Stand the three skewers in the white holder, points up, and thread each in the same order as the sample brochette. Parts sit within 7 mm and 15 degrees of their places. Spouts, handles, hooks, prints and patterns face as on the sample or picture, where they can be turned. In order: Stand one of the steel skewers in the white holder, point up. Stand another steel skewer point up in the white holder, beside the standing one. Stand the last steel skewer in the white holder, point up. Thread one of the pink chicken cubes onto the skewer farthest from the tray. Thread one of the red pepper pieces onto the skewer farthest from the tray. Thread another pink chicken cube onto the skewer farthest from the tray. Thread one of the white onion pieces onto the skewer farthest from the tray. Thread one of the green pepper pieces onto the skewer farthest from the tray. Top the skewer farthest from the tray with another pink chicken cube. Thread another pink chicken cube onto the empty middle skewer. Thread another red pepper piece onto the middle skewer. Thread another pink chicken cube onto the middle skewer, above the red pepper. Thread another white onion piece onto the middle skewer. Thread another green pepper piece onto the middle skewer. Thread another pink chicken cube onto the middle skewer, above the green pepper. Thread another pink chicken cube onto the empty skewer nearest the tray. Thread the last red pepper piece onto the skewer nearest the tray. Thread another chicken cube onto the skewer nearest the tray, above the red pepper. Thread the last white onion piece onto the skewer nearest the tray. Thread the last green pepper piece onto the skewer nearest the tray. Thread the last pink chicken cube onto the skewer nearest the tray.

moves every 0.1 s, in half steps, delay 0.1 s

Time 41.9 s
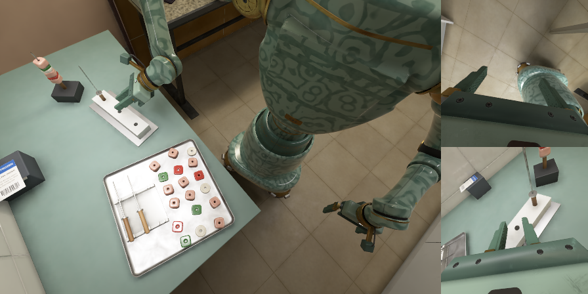C565 R420644352420555475483519597032e453576426 L615686270500600500415500553110e670634316

R521496437490520472500
R521496437490520472500
R523494436489520470500
R523494436490520472500
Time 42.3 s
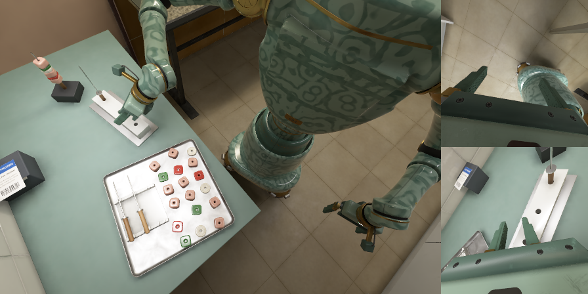C565 R425643336433572483506529595032e455601416 L615686270500600500415500553110e670634316

R525494435490520472500
R525494435490520472500
R524494438490520472500
R524494438490520472500
